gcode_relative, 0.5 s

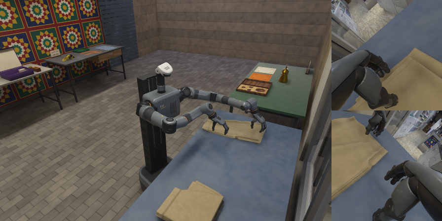R 482 207 108, -1 1 -100, 86 51 0, 76, tips 17 0 123, 28 92 125, 6 93 124, -17 93 121. L 639 492 58, -10 -6 -99, -97 -20 11, 52, tips 17 -13 123, 27 -81 125, 6 -82 125, -16 -81 121. Base. Camera 1268 -962 1071, -67 55 -49, 65 76 -5

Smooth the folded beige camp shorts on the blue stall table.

T1 G91 G1 X0.0 Y0.0 Z0.0 A0.0 B0.0 C0.0 S76.1
T2 G91 G1 X-4.2 Y65.0 Z4.6 A3.3 B-3.2 C-9.0 S53.1
